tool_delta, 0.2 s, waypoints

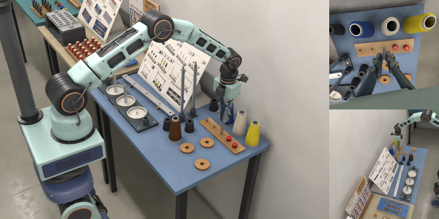R 248 1041 1287, 0 100 0, 67 0 -74, 13. Base. Camera 1151, 0 62 79, 100 0 0

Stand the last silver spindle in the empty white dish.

R492491475500500489487 B500500500
